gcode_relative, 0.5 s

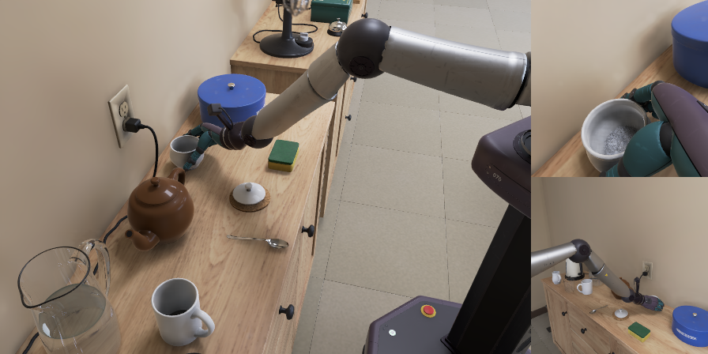R 519 -630 38, 73 -26 -63, -33 -94 0, 96, tips 15 -13 123, 21 105 125, 4 106 125, -12 107 122, -27 102 103. Camera 821 297 750, -39 -66 -64, -86 50 0

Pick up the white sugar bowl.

G91 G1 X0.0 Y0.0 Z0.0 A0.0 B0.0 C0.0 S87.9
M100 (thumb) 0.3 8.5 0.8
M100 (index) 0.3 -2.4 0.6
M100 (middle) 0.1 -9.0 0.1
M100 (ring) 0.0 -8.7 0.1
M100 (little) 0.2 -14.0 6.0
